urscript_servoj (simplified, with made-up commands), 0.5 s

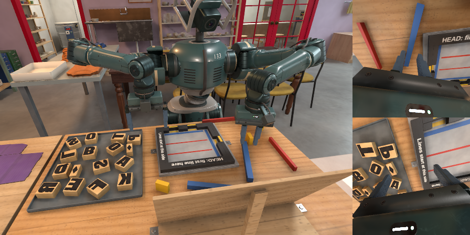R joints 131 61 -121 120 -70 85 -127, 376 -260 110, -1 1 -100, 0 100 1, 110. L joints 109 23 -106 89 -72 82 -136, 479 73 80, -1 0 -100, -32 -95 0, 30. Torso joints 317. Base. Camera 978 -230 482, -86 10 -50, 13 99 -2
right: servoj([2.2887, 1.0569, -2.1169, 2.0949, -1.2254, 1.4922, -2.2120])
right: rq_move(0)
left: servoj([1.9002, 0.3940, -1.8464, 1.5588, -1.2532, 1.4397, -2.3678])
left: rq_move(185)
set_torso([0.317])
set_base([0.000, 0.000, 0.0000])

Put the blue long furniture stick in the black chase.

left: servoj([1.8856, 0.3971, -1.8547, 1.5576, -1.2672, 1.4279, -2.3740])
set_base([0.000, 0.000, -0.0001])
